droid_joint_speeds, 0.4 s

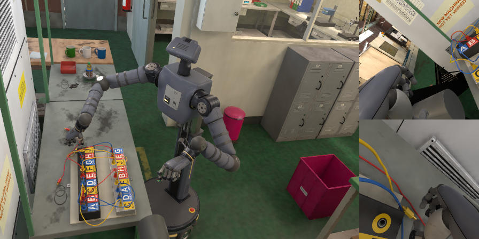R joints 65 41 -83 83 46 -84 83, 578 -291 34, -27 1 -96, 74 -64 -21, 13, tips 17 27 107, 17 67 108, 6 43 74, -10 40 66, -21 39 60. L joints 5 48 18 127 46 -75 -1, 504 393 255, 37 15 -92, -91 24 -32, 35, tips 15 -12 111, 15 -81 112, 7 -44 74, -10 -40 66, -21 -39 59. Torso joints 781. Base. Camera 1240 1012 1237, -64 -53 -55, -70 70 14

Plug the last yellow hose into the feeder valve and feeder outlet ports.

[-0.02, -0.03, 0.00, -0.04, 0.00, 0.00, 0.03, 0.88, 0.000, 0.004, -0.001, 0.000, -0.004, -0.001, 0.000, 0.000, 0.000, 0.000, 0.000, 0.000, 0.000, 0.000, 0.000, 0.00, 0.00, -0.01, 0.00, 0.00, 0.00, 0.00, 0.63, 0.000, 0.000, 0.000, 0.000, 0.000, 0.000, 0.000, 0.000, 0.000, 0.000, 0.000, 0.000, 0.000, 0.000, 0.000, 0.000, 0.000, 0.000, 0.000]
